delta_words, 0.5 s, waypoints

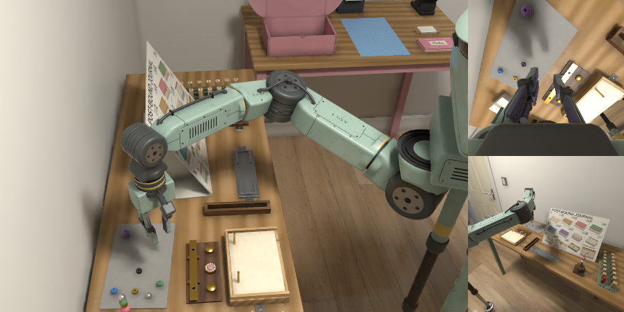R -173 846 743, 1 100 0, 83 -1 56, 27. Base. Camera 1760, 0 65 76, 100 0 0

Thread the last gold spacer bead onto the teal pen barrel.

R left 53 down 42 near 88 tipleft 1 B500500500
